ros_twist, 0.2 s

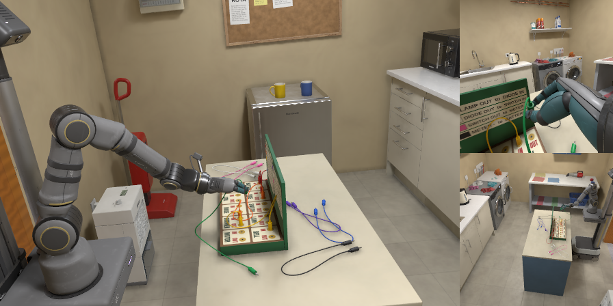R 529 200 220, 63 53 -56, 71 -68 15, 3, tips 13 26 104, 13 47 106, 5 38 53. Base. Camera 515 -844 756, -1 93 -37, 100 -2 -9

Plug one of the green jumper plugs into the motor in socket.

twist: {linear: {x: -0.024, y: 0.124, z: -0.212}, angular: {x: -0.08, y: 0.51, z: 0.11}}
gripper: {position: 0.000}
thumb: {thumb_x: 0.001, thumb_y: 0.023, thumb_z: -0.007}
index: {index_x: 0.003, index_y: -0.015, index_z: -0.006}
middle: {middle_x: 0.000, middle_y: 0.000, middle_z: 0.000}
cmd_vel: {linear: {x: 0.000, y: 0.000}, angular: {z: 0.00}}
